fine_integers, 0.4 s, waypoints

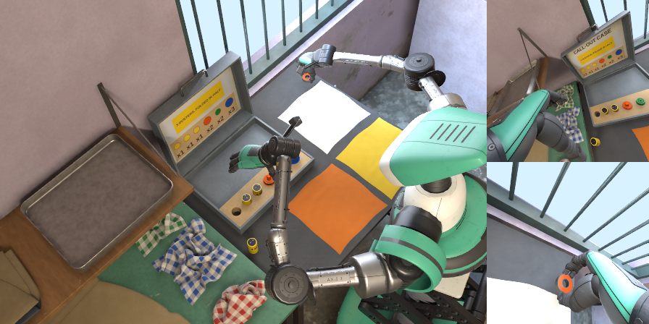R 652 -505 77, 0 -1 -100, 86 -52 1, 33, tips 15 23 124, 23 70 126, 6 71 125, -10 42 56, -22 42 51. L 512 124 395, 0 0 -100, -100 0 0, 96, tips 15 12 123, 21 -106 124, 4 -106 125, -13 -107 122, -28 -104 102. Base. Camera 13 838 1751, 33 -44 -83, -87 -48 -10
65171,-50485,7679,27290,15397,-19,3298,1521,2254,12434,2339,7028,12568,595,7077,12502,-1008,4236,5602,-2183,4150,5076,51244,12394,39466,22198,-22203,-23,9600,1510,1200,12309,2108,-10565,12424,400,-10619,12530,-1252,-10690,12154,-2812,-10437,10222,0,0,0

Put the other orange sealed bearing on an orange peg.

64202,-44689,9372,27056,15934,-25,1799,1521,3454,12134,2257,6344,12434,590,6502,12387,-1008,4336,5602,-2102,4072,5114,51237,12427,39475,22203,-22207,-11,9600,1510,1200,12309,2108,-10565,12424,400,-10618,12530,-1252,-10690,12154,-2812,-10437,10222,15,-21,2
